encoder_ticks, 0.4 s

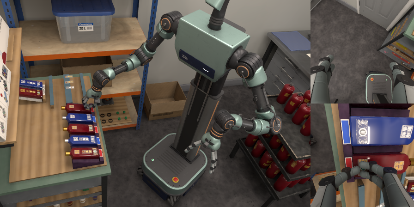R joints 3 25 89 15 -74 29, 501 -430 70, 30 -18 -94, 82 -45 35, 0, tips 0 -13 137, 12 2 139, -12 2 139. L joints -10 41 137 32 -92 119, 421 310 252, 43 0 -90, 0 -100 0, 126, tips 0 75 145, 12 -74 147, -12 -74 147. Torso joints 825. Base. Camera 1190 548 1331, -58 -41 -71, -67 73 13
2078,2335,3064,2217,1203,2383,0,0,-13,137,12,2,139,-12,2,139,1930,2513,3605,2412,997,3399,126,0,75,145,12,-74,147,-12,-74,147,825,0,0,2048

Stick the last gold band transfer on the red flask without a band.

2106,2333,3025,2236,1177,2366,11,0,-11,135,12,16,146,-12,15,146,1936,2502,3602,2407,989,3390,126,0,75,145,12,-74,147,-12,-74,147,825,0,0,2048
